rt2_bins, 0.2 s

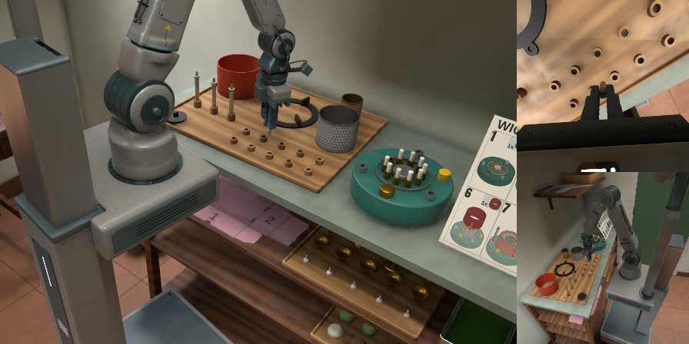R 416 -46 104, 0 1 -100, -36 -93 -1, 9. Base. Camera -450 -823 786, 59 55 -59, 71 -71 4

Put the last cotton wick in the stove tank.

0 143 89 133 128 128 128 240 128 128 128
